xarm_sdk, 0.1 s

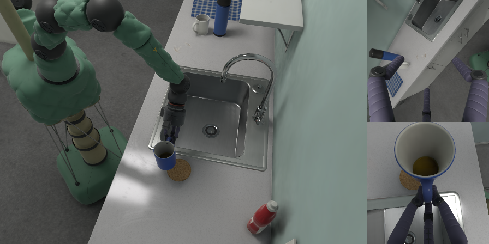R 223 -649 263, -47 -34 -82, -84 46 29, 16. L 456 34 490, 31 -67 -68, -95 -26 -18, 102. Camera -70 -1102 1162, 36 46 -81, 79 -61 1
right.set_servo_cartesian([223.3, -648.6, 263.3, 160.4, -29.9, -108.5])
right.set_gripper_position(132)
left.set_servo_cartesian([455.5, 34.3, 489.9, -164.9, -45.5, -85.4])
left.set_gripper_position(850)

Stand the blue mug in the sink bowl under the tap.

right.set_servo_cartesian([262.6, -603.3, 262.5, 159.9, -29.6, -96.7])
right.set_gripper_position(0)
left.set_servo_cartesian([455.5, 34.4, 490.0, -164.8, -45.5, -85.5])
